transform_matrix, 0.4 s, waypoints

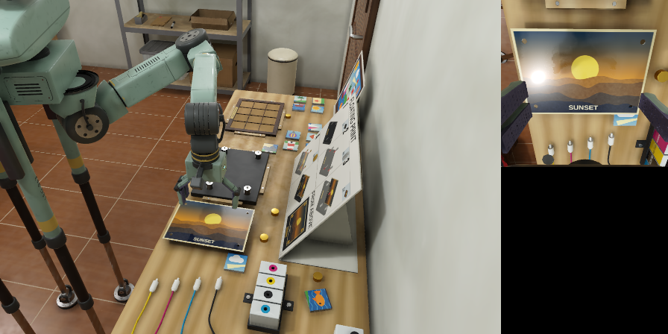R 555 -214 100, 0 0 -100, 96 -28 0, 120. Base. Camera 589 -902 757, 8 78 -62, 100 -9 1
matrix: 0.283 0.959 0.003 0.555 0.959 -0.283 0.003 -0.214 0.003 0.002 -1.000 0.100; gripper: 0.120
base: 0.000 0.000 0.000

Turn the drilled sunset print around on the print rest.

matrix: 0.285 0.959 0.002 0.554 0.959 -0.285 0.002 -0.214 0.003 0.002 -1.000 0.057
